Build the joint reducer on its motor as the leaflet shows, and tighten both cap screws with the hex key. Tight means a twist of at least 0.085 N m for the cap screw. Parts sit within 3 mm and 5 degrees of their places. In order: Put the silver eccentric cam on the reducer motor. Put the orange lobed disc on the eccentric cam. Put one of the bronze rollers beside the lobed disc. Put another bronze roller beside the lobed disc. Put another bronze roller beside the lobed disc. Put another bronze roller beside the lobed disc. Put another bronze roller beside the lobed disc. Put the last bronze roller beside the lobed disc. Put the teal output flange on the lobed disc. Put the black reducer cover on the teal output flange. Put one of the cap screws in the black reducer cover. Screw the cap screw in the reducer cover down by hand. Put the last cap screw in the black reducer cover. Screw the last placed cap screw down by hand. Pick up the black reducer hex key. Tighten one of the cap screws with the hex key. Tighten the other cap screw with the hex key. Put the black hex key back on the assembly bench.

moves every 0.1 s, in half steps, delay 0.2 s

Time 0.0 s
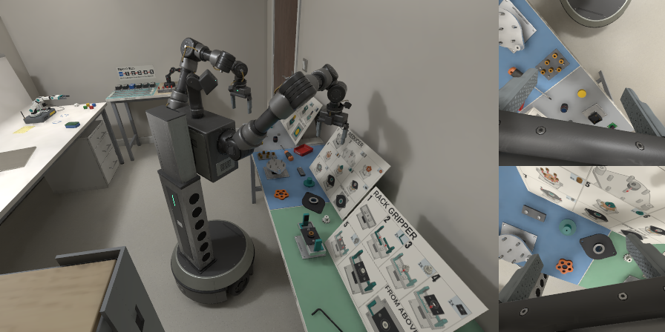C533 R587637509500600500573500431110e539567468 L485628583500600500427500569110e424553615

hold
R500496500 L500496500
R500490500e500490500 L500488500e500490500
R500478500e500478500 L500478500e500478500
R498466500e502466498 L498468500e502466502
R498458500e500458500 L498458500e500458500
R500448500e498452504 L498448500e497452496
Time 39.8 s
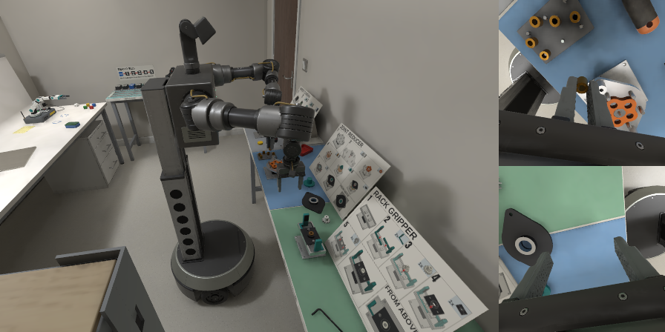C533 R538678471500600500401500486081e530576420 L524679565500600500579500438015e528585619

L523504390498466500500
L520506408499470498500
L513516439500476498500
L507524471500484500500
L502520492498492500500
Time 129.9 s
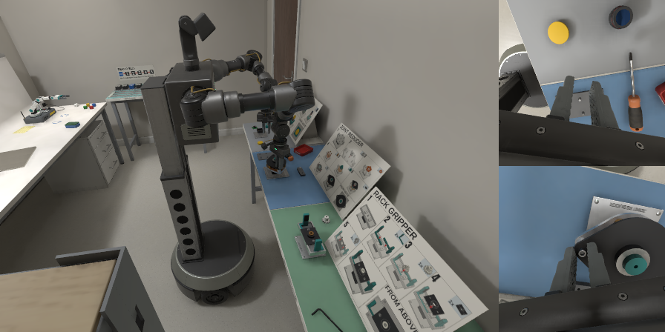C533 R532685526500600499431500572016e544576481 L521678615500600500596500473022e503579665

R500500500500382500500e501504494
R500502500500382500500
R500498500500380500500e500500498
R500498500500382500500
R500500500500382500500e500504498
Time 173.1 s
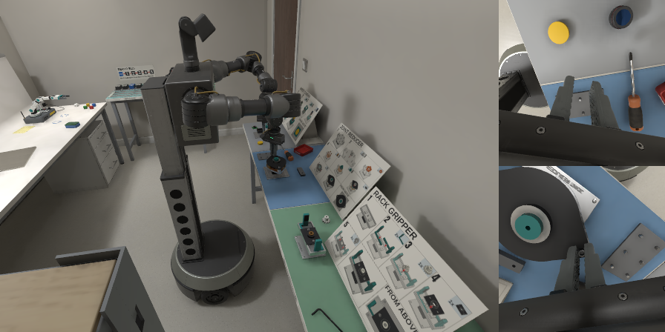C533 R528685559500600500424500565009e538593504 L521678615500600500596500473022e502581665

R500500498500618500500e500496500
R500500498500620500500e500502500
R500500498498618500500e499494504
R500500498498618500500e499496504
R500500498498620500500e499494506
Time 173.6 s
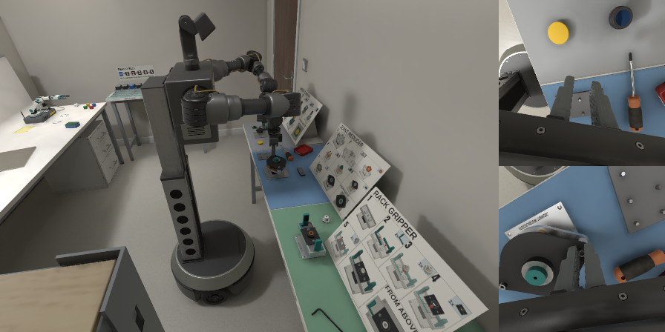C533 R528685559500600501519500598009e538593504 L521678615500600500596500473022e503580665

R500500498500620500500e500498498
R500500498500618500500e500500500
R500500498500618500500e500502500
R500500498498618500500e499502504
R499500498498620500500e499500498
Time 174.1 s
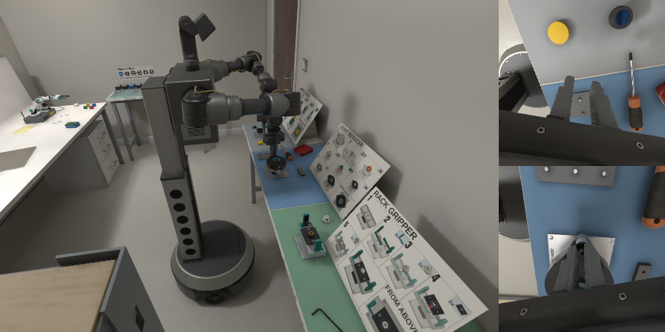C533 R528685559500600501594500533009e538592504 L521678615500600500596500473022e503580665

R499500498500618500500e500498500
R499500498500608500500
R499500498500590500500
R499500498500558502500
R499500498500526502500
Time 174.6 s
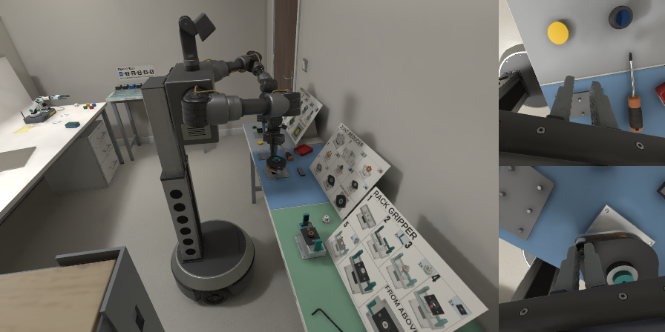C533 R528685559501600500577500436009e537593504 L521678615500600500596500473022e503581665

hold
hold
R499500498500498500507
hold
hold
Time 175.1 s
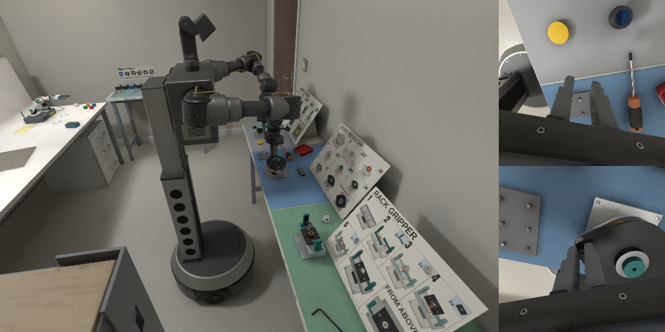C533 R528685559500600500558500418009e537595504 L521678615500600500596500473022e503581665

hold
R500500500500498500500
R500500500500474500500e500490502
R500500500500442500500
R500500500500410500500
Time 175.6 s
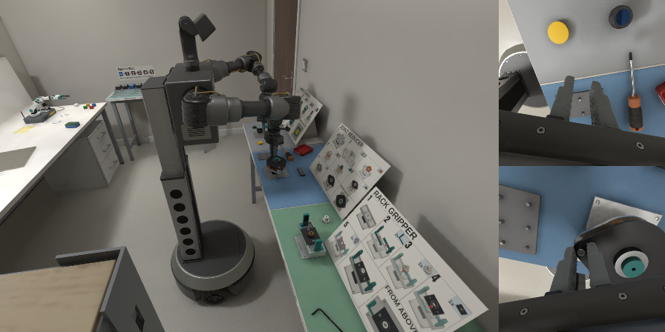C533 R528685559500600500560500420016e537595503 L521678615500600500596500473022e503581665

R500500500500392500500e500468510
R500498500500384500500
R500498500500380500500
R500498500500380500500e495466511
R500500500500380500500
